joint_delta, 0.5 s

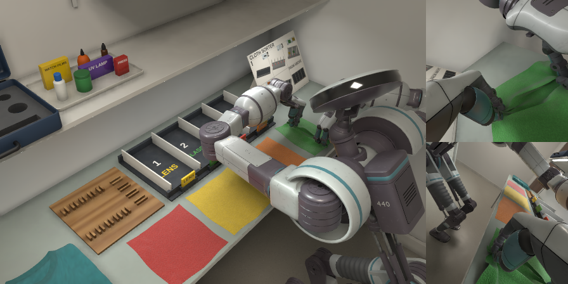R joints -38 73 65 131 115 -71 -69, 389 -403 20, 0 1 -100, 4 100 1, 0, tips 21 51 150, 30 63 153, 6 59 151. L joints 114 -6 -88 84 82 -54 -4, 568 -429 22, -1 -2 -100, 5 100 -2, 0, tips 21 -46 155, 35 -61 154, 5 -60 154. Torso joints 310. Base. Camera -192 963 1131, 53 -57 -63, -72 -69 2

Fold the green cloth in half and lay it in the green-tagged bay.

R499501497498499502498500t503517495i499486494m501495499 L497500499498499503498500t504468487i494515493m501508495 B500500500
